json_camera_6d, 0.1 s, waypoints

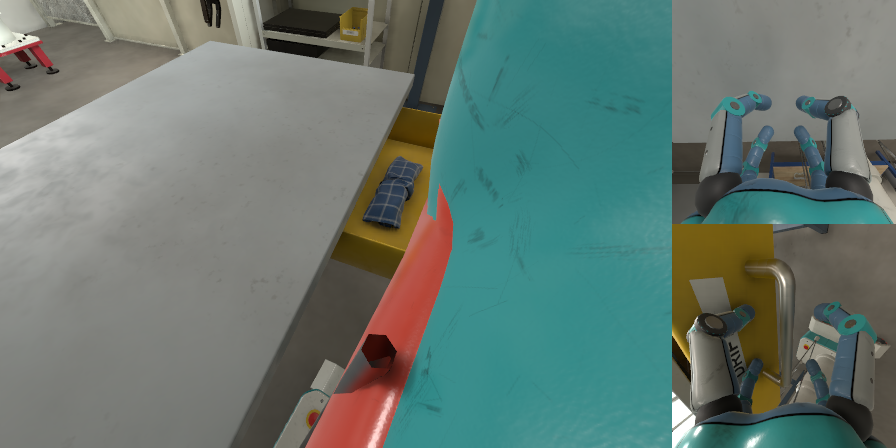R 275 -35 516, -53 31 79, 25 95 -20, 84, tips 0 -48 123, 49 0 124, 0 49 123, -47 0 123. L -312 284 23, 0 62 79, -37 -73 58, 40, tips 0 27 123, 27 0 123, 0 -27 123, -26 0 123. Base. Head -60 52. Camera 1162, 0 -61 -79
{"right": {"position": [0.275, -0.035, 0.516], "rotation": [0.810, -0.094, 0.578, 0.252, 0.947, -0.199], "gripper": 0.084, "thumb": [0.000, -0.048, 0.123], "index": [0.049, 0.000, 0.124], "middle": [0.000, 0.049, 0.123], "ring": [-0.047, 0.000, 0.123]}, "left": {"position": [-0.312, 0.284, 0.023], "rotation": [-0.930, 0.290, -0.224, -0.366, -0.731, 0.576], "gripper": 0.040, "thumb": [0.000, 0.027, 0.123], "index": [0.027, 0.000, 0.123], "middle": [0.000, -0.027, 0.123], "ring": [-0.026, 0.000, 0.123]}, "base": [0.000, 0.000, 0.000], "head": [-1.045, 0.909]}

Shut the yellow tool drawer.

{"right": {"position": [0.266, -0.039, 0.519], "rotation": [0.810, -0.094, 0.579, 0.251, 0.948, -0.197], "gripper": 0.085, "thumb": [0.000, -0.049, 0.123], "index": [0.049, 0.000, 0.124], "middle": [0.000, 0.049, 0.124], "ring": [-0.053, 0.000, 0.123]}, "left": {"position": [-0.312, 0.284, 0.024], "rotation": [-0.928, 0.294, -0.227, -0.372, -0.728, 0.576], "gripper": 0.040, "thumb": [0.000, 0.026, 0.123], "index": [0.028, 0.000, 0.123], "middle": [0.000, -0.027, 0.123], "ring": [-0.026, 0.000, 0.123]}, "base": [0.000, 0.000, 0.000], "head": [-1.036, 0.908]}
